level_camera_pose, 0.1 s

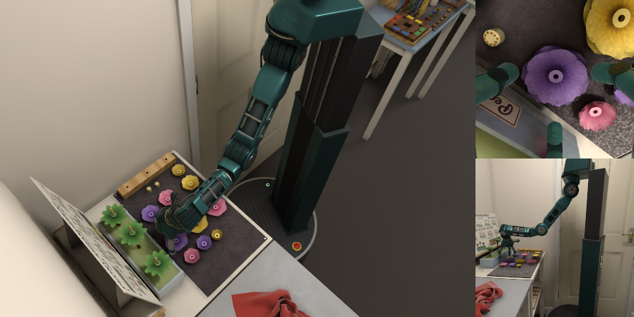R -159 1199 523, 0 100 0, 87 0 -49, 82, tips 0 -49 153, 43 25 153, -43 25 152. Base. Camera 1249, 4 81 58, 100 -5 0
R460800381500600500587500451082t500500500i500500500m500500500 B500500500

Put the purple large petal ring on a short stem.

R460802381500600500587500451083
